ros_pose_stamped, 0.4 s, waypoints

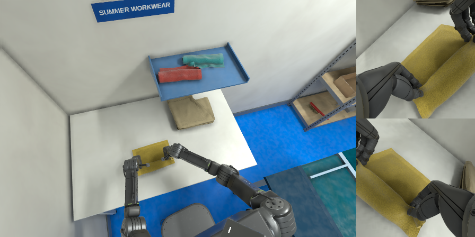R 542 -1 36, -29 17 -94, 96 2 -29, 3, tips 13 25 105, 16 40 105, 3 42 106, -10 38 102, -23 40 92. L 558 168 37, -30 -3 -95, -94 20 29, 2, tips 12 -26 106, 17 -41 105, 2 -41 106, -11 -38 102, -23 -40 92. Base. Camera 232 129 1214, 40 -24 -88, -42 -91 6
right_pose: {position: {x: 0.5423, y: -0.0005, z: 0.0361}, orientation: {x: -0.700, y: -0.693, z: 0.044, w: 0.164}}
right_gripper: {position: 0.0032}
right_thumb: {thumb_x: 0.0132, thumb_y: 0.0252, thumb_z: 0.1051}
right_index: {index_x: 0.0159, index_y: 0.0404, index_z: 0.1048}
right_middle: {middle_x: 0.0035, middle_y: 0.0417, middle_z: 0.1058}
right_ring: {ring_x: -0.0105, ring_y: 0.0384, ring_z: 0.1022}
right_little: {little_x: -0.0230, little_y: 0.0400, little_z: 0.0919}
left_pose: {position: {x: 0.5579, y: 0.1675, z: 0.0369}, orientation: {x: 0.627, y: -0.764, z: -0.086, w: 0.125}}
left_gripper: {position: 0.0022}
left_thumb: {thumb_x: 0.0115, thumb_y: -0.0261, thumb_z: 0.1056}
left_index: {index_x: 0.0168, index_y: -0.0410, index_z: 0.1051}
left_middle: {middle_x: 0.0025, middle_y: -0.0410, middle_z: 0.1056}
left_ring: {ring_x: -0.0105, ring_y: -0.0384, ring_z: 0.1023}
left_little: {little_x: -0.0228, little_y: -0.0400, little_z: 0.0921}
base: {forward: 0.0000, left: 0.0000, turn_left: 0.000}

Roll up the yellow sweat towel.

right_pose: {position: {x: 0.5489, y: -0.0010, z: 0.0370}, orientation: {x: -0.701, y: -0.695, z: 0.039, w: 0.154}}
right_gripper: {position: 0.0046}
right_thumb: {thumb_x: 0.0128, thumb_y: 0.0262, thumb_z: 0.1041}
right_index: {index_x: 0.0173, index_y: 0.0515, index_z: 0.1063}
right_middle: {middle_x: 0.0034, middle_y: 0.0542, middle_z: 0.1063}
right_ring: {ring_x: -0.0120, ring_y: 0.0540, ring_z: 0.1032}
right_little: {little_x: -0.0256, little_y: 0.0551, little_z: 0.0939}
left_pose: {position: {x: 0.5644, y: 0.1666, z: 0.0377}, orientation: {x: 0.628, y: -0.765, z: -0.081, w: 0.119}}
left_gripper: {position: 0.0021}
left_thumb: {thumb_x: 0.0131, thumb_y: -0.0271, thumb_z: 0.1036}
left_index: {index_x: 0.0181, index_y: -0.0510, index_z: 0.1056}
left_middle: {middle_x: 0.0030, middle_y: -0.0525, middle_z: 0.1057}
left_ring: {ring_x: -0.0120, ring_y: -0.0540, ring_z: 0.1038}
left_little: {little_x: -0.0249, little_y: -0.0546, little_z: 0.0931}
base: {forward: 0.0001, left: -0.0002, turn_left: 0.000}
